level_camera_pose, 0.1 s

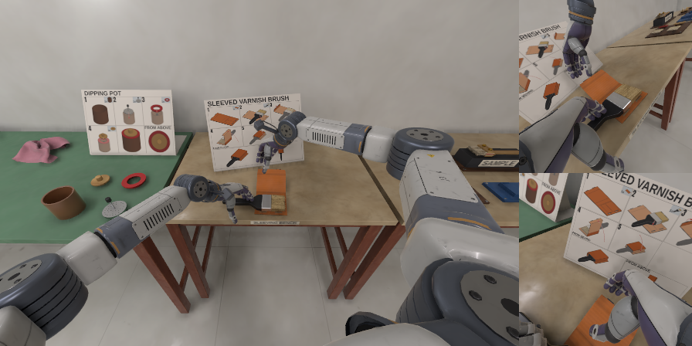R 10 489 632, -29 93 -22, -23 16 96, 71, tips 15 5 124, 21 91 125, 4 91 125, -12 92 122, -28 96 107. L -58 552 467, 31 95 -7, -46 9 -88, 88, tips 15 4 124, 21 -99 126, 4 -99 125, -12 -99 122, -28 -99 105. Camera 584, 0 64 77, 100 0 0
R502622408471593478477516596071t500500500i500500500m500500500r500500500l500500500 L485638367531595493454509412088t500500500i500500500m500500500r500500500l500500500

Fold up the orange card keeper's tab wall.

R503623411473594478481517597047t500514500i500487500m500488500r500488500l500488503 L485642366530594488453504412088i500500501m499501500r499511501l500501500
